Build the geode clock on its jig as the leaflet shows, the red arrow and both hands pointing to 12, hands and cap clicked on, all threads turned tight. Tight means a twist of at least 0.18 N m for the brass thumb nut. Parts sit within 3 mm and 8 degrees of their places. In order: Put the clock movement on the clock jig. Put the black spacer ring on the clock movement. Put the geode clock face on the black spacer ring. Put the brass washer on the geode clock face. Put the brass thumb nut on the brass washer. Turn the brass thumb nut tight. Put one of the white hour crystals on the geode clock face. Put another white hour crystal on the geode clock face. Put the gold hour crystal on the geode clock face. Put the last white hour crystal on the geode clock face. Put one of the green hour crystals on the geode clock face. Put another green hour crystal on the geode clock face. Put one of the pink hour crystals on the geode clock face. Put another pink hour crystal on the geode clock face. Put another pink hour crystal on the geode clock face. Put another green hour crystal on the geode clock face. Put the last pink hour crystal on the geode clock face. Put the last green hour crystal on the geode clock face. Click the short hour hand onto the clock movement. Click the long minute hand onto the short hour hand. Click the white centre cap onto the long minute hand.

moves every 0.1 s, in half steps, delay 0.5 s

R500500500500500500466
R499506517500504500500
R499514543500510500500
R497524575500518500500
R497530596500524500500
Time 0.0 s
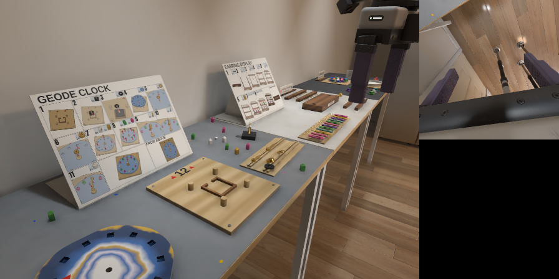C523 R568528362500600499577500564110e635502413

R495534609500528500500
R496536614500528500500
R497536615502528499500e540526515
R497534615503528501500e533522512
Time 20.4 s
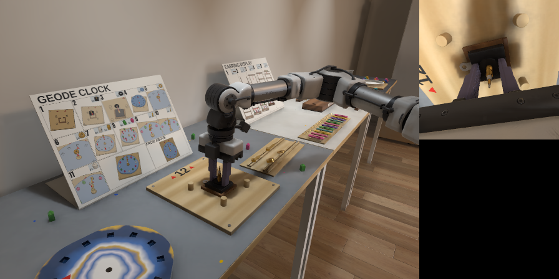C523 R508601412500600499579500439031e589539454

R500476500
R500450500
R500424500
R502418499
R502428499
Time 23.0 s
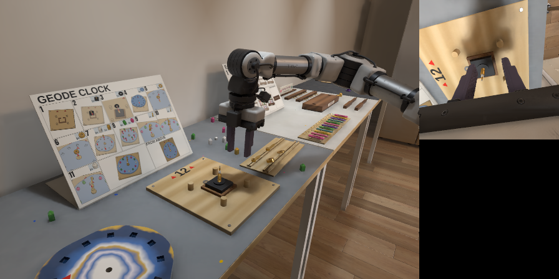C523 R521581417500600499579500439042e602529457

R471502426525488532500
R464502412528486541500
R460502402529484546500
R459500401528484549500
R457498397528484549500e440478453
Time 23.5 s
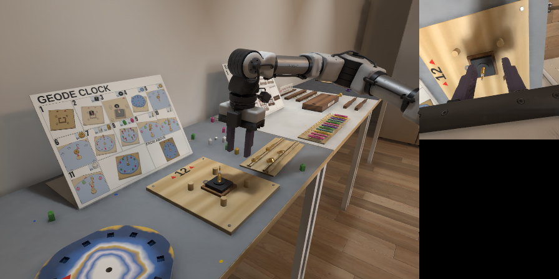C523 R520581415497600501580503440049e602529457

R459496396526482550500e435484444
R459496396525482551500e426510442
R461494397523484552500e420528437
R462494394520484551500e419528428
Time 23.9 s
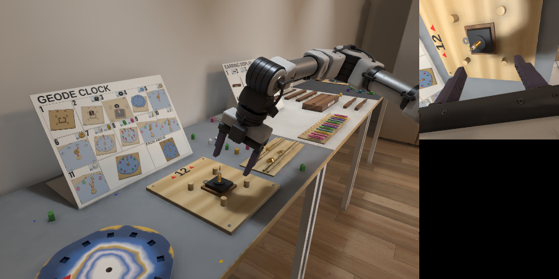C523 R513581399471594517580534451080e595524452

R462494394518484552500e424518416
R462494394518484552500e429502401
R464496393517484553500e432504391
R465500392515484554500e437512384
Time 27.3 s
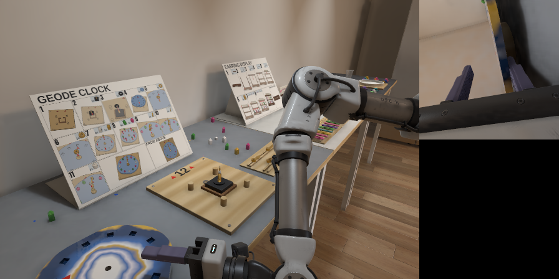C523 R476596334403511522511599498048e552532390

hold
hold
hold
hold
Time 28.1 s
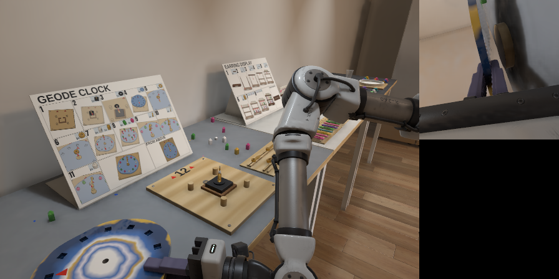C523 R476596334403513522513599498010e552532391

R500496500
hold
hold
R502472499
R503450501
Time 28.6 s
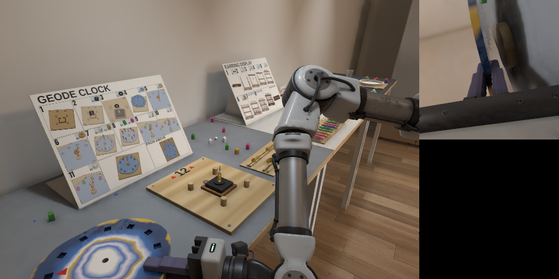C523 R476596334403513522513599498010e552532391

R508434509
R518440524
R529452543500508504500
R539466563500520504500e514472519
R549480578501534506500
R554486587501544506500
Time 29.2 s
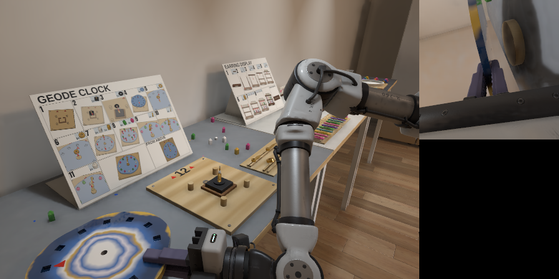C523 R477590334403513522513599497010e553529392

R558494593501548506500
R558498593504550507500e497512507
R562502591506548506500e501488487
R562500588505548504500e508450457
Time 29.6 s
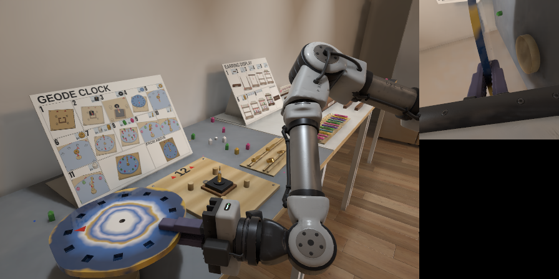C523 R484581346407512534511599496010e556520398

R562498588503548505500e515432441
R562496588504550507500e516438443
R564500587506548506500e513458457
R561504582507544503500e510472470
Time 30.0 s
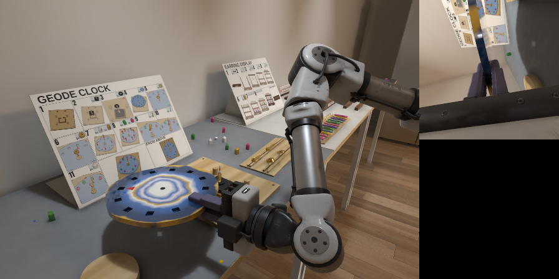C523 R495580363421510560508600494010e556522400

R549512566507528503500e505488490
R530516545e499502503
R515512524e499506506
R505504508e497504499
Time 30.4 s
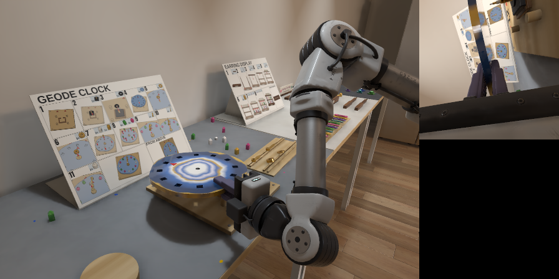C523 R507580381446508584504600493010e559511392

R501498502503502501500
hold
R500498500504500502500
hold
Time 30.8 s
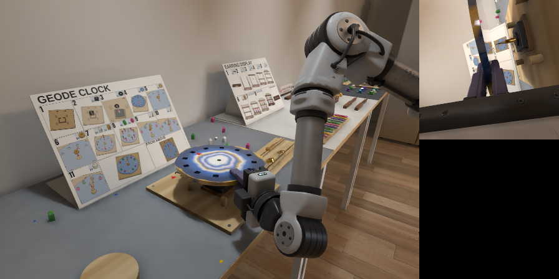C523 R516583393460506592502600495010e560507390

hold
R499508506504502502500
R497520511
R496530509
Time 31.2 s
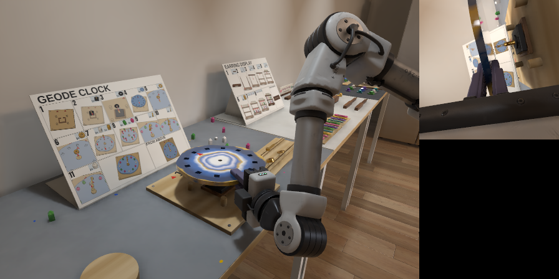C523 R516583393461506592503600495010e560507390

R499532503
R502522499
hold
hold
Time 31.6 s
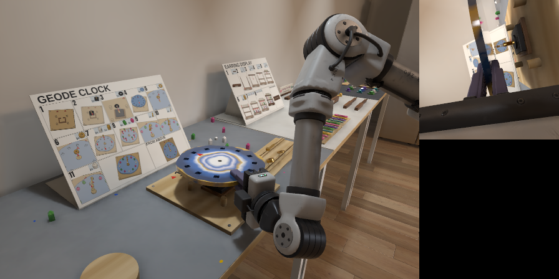C523 R516585394461505592502600495010e560508390

hold
hold
R500500500
R500502500
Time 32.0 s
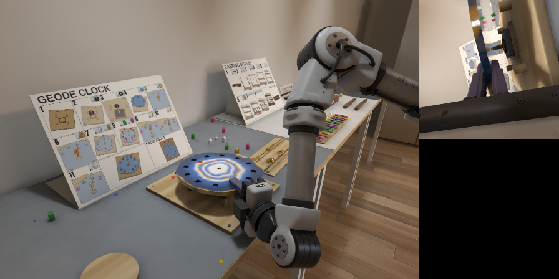C523 R516591395461505592502600495010e557513390

R500506500
R500508500
R500512500499500498500
R500498500503500501500
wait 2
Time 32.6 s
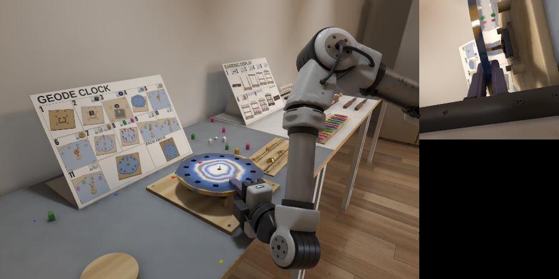C523 R516591395461505592502600495010e557514390

hold
R502498499
hold
hold
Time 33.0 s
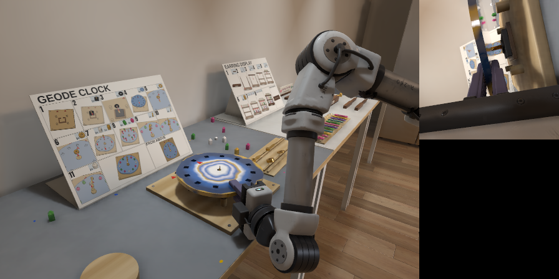C523 R515592395461503592501600497010e556515389

R502494499
R500488500503500501500
R500490500
R500498500
R500504500
R500508500
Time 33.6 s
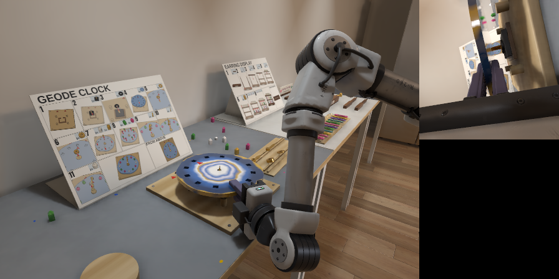C523 R516592395461504592501600496010e557515390

R500510500503500501500
R500512500496500498500
R500512500491500496500
R501506502492500498500
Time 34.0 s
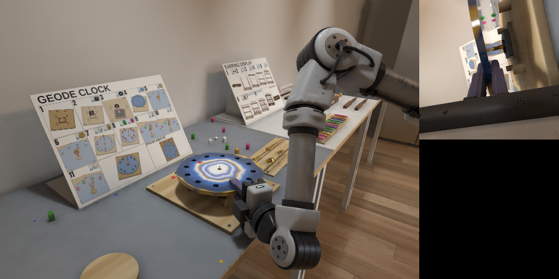C523 R516591395462505592502600496010e557514390

hold
hold
hold
hold
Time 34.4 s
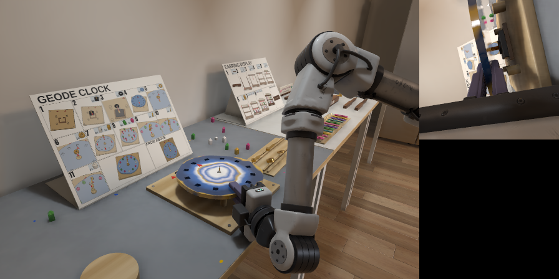C523 R516594394462506592503600494010e556516390

hold
R500500500
hold
hold
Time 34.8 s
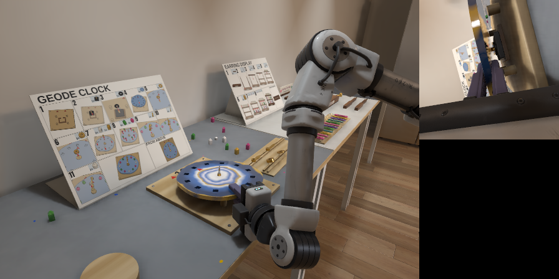C523 R516595395462511592504599490010e557515392

R501500502
hold
hold
R500500500497500499520
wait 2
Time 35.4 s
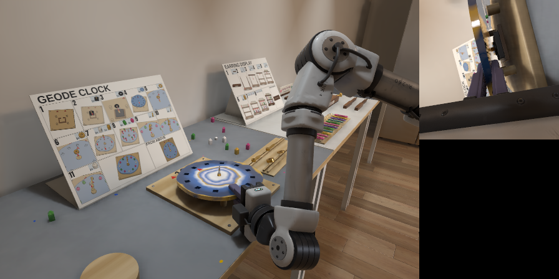C523 R516595395462510592504599490010e557515391

R500502500499500498500
hold
hold
R500498500498500501514
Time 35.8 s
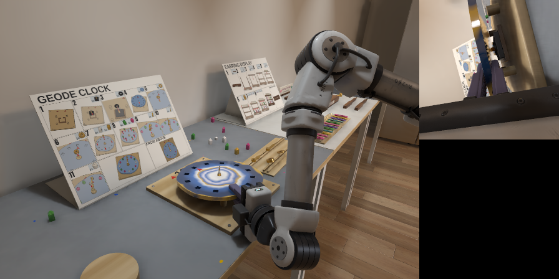C523 R516595395462510592504599490010e557515392

R498498501
R498500501500500500510
R499500503
hold
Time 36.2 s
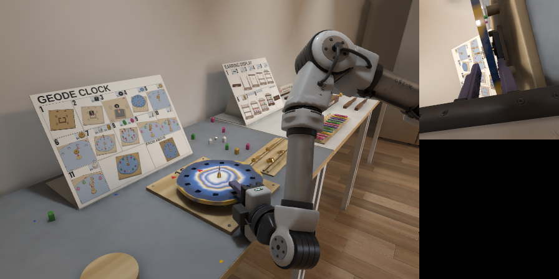C523 R516595395462511592505599490030e557515392

hold
hold
R508500476
R518498453
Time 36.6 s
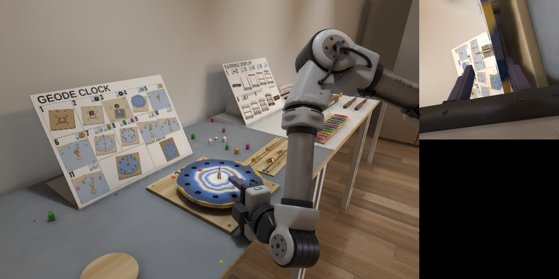C523 R515595395462511592504599489054e557515392

R526492439e494500461
R524478445e503482456
R518444468e519450474
R513418499497502499490e535430511
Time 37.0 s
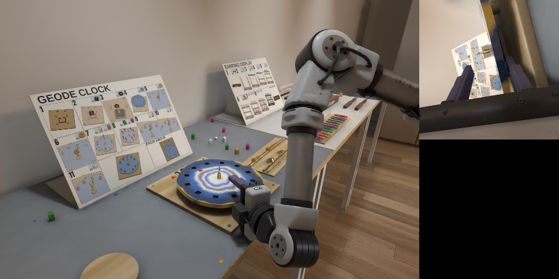C523 R516595395462511592505599490054e557515392

R522428547487514491500e542442578
R539460584476526484500e544470628
R549488609466536479500e552488651
R554502610458542479500e565492646
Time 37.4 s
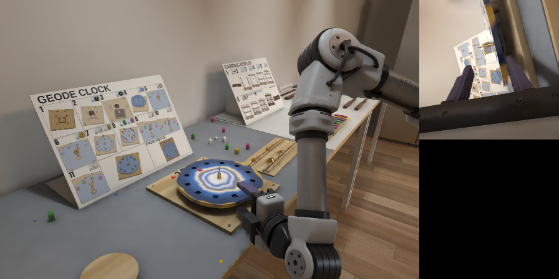C523 R520592384461511592505599490054e556514385

R556510609451546479500e578494635
R556514604451546481500e587498627
R555512603448546485500e593520630
R555512600448546488500e600530622
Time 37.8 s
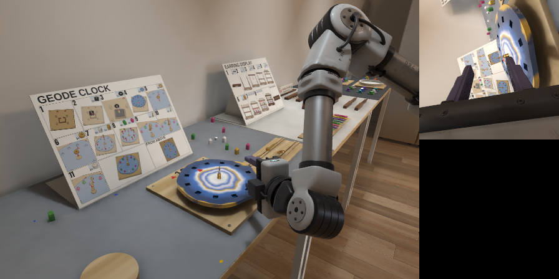C523 R526580395473524593510597477047e564504398

R554510601447546491500e608526605
R553508599449546494500
R550506596447546498500
R549506594446546501500
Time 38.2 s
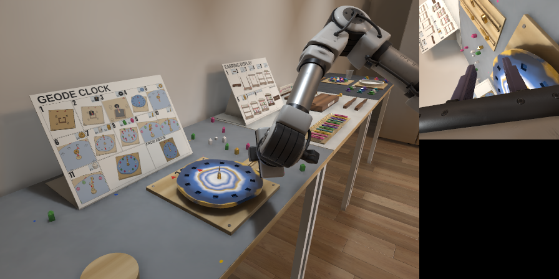C523 R537582416507556583510582444044e579502426

R547508594447546505500
R546510592449546508500
R543512591448546511500
R540518591452542514500e576548531
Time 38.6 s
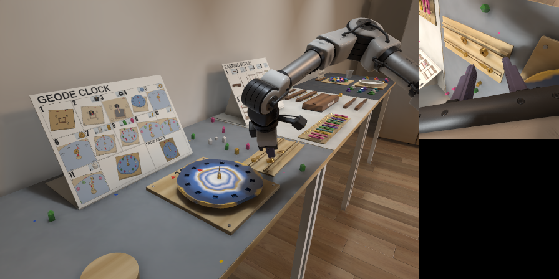C523 R549584438535583545487551415044e606509451

R537534590467530511500e556542522
R533550583483516506500
R522558554
R510554527
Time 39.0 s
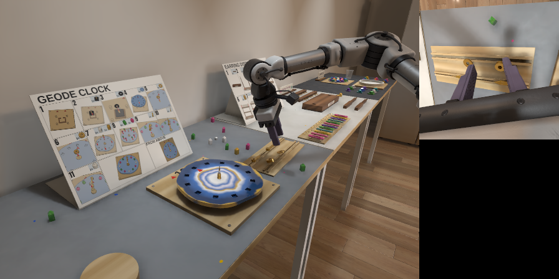C523 R557585454538592505460521411044e622515459

R501534506
hold
hold
R500500500
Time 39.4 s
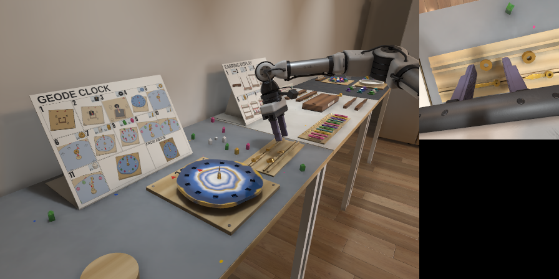C523 R564593471530593478443499418044e634525464

hold
R500508500
R501520497
R501530497
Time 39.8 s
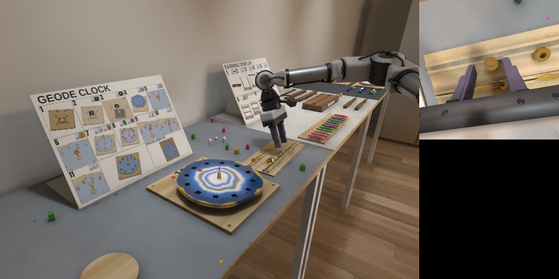C523 R565598473531593479444500417044e634529465

R501530497
R500524500
R500516500
R500508500
hold
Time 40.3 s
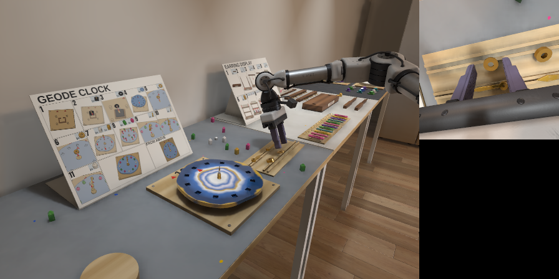C523 R565600473531593479444500417044e634529465

R500502500500502500470
hold
hold
hold
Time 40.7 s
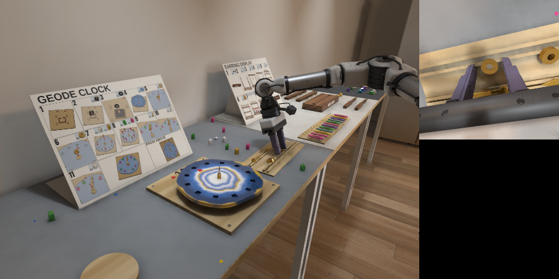C523 R565605472531593479444500417044e634532466

hold
hold
hold
hold
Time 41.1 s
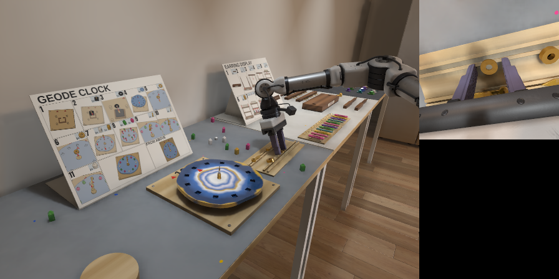C523 R565605472530593479443500418034e634532466

R499472498
R497440495
R482414478
R465412458501500502500
R445430438503498505500
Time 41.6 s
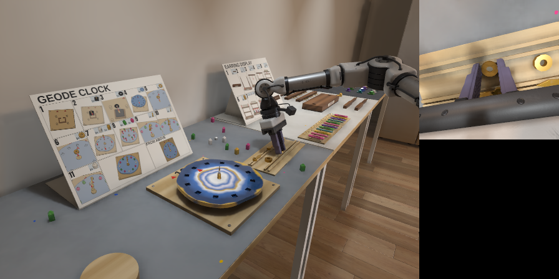C523 R565605472530593479443500418027e634532466

R432452425506498510500
R422472417508500514500
R419484416510502515500
R419494416511500517500
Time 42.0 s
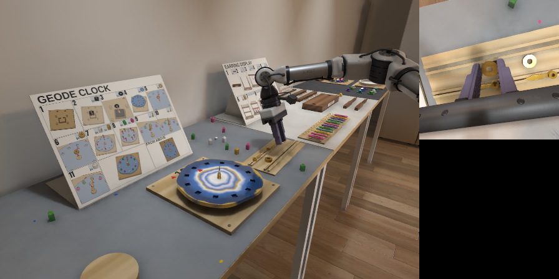C523 R563593470530593479443500418027e634527465

R420500413511500517500
R420500413511500517500
R418500414511500517500e438516487
R419502416511500517500e434522485
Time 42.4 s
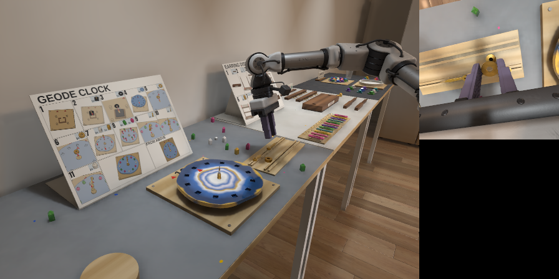C523 R549584455524596484443500418027e627521462

R419504416511500517500e431512477
R420504413510500515500
R422504417507500512500
R436510432505500508500
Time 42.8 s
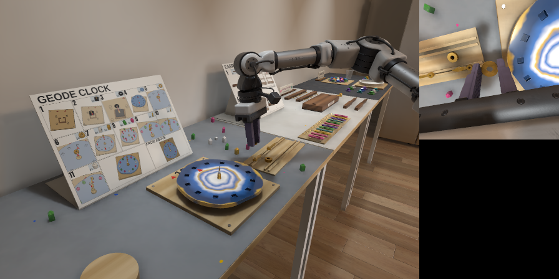C523 R532584437513599492443500418027e616518459

R455512450
R479510473
R492504491
hold
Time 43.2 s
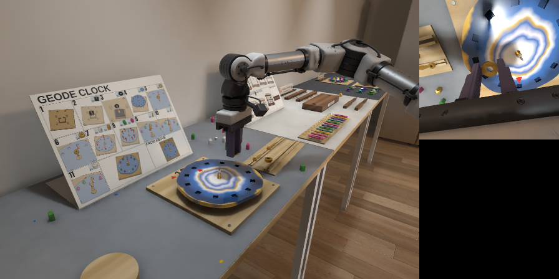C523 R516584420502600499443500418027e601520454

hold
hold
R502502499
R505504497499500498500
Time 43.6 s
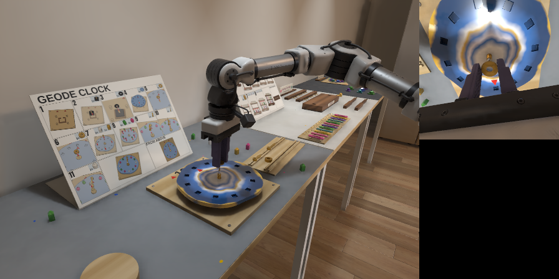C523 R508586411500600501443500418027e591521448

R508508497
R506510499
R502512499
R500512500
R500512500
R500512500
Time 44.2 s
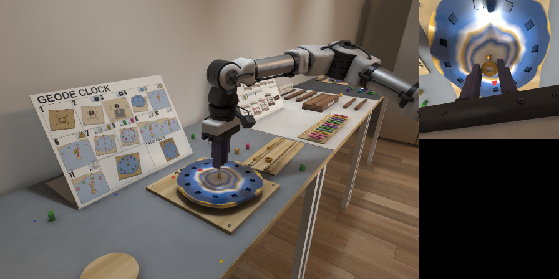C523 R509587411500600500443500418027e591522449

R500512500
R500514500
R500514500
R500512500
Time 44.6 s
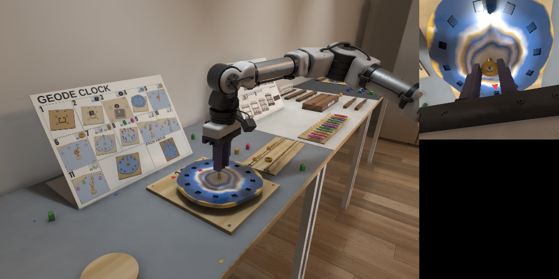C523 R509589411500600500443500418027e591523449

R500510500
R500512500
R500512500
R500500500
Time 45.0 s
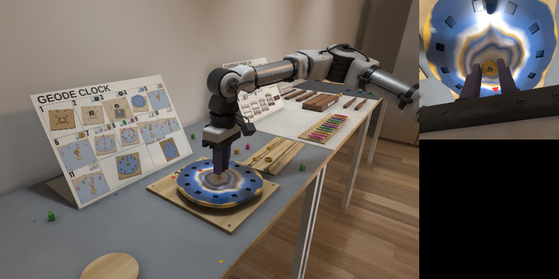C523 R509592411501600500443500418027e591523449

hold
hold
hold
hold
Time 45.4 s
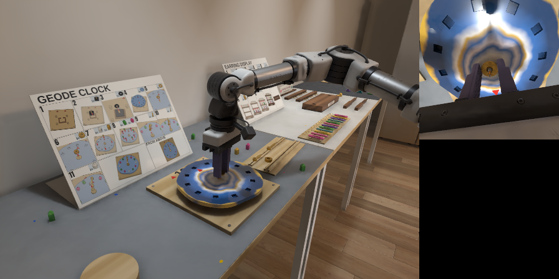C523 R509594411500600500443500418027e591524449

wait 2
R500498500
R500496500
R498496501
R497498502
R497502502
R498508501
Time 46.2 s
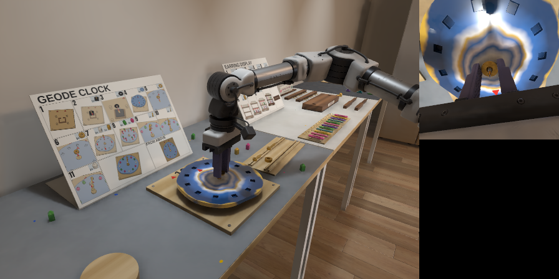C523 R509594411500600500443500418027e591524449

R498512501
R500512500
R500512500
R500512500
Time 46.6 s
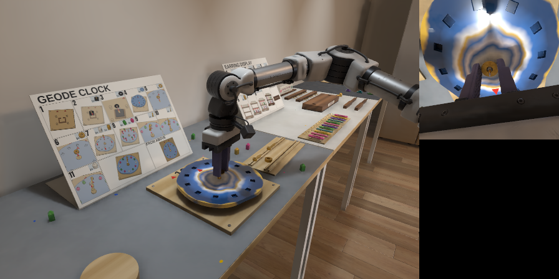C523 R509593411500600500443500418027e591524449

R500512500
R500508500
R500504500
hold
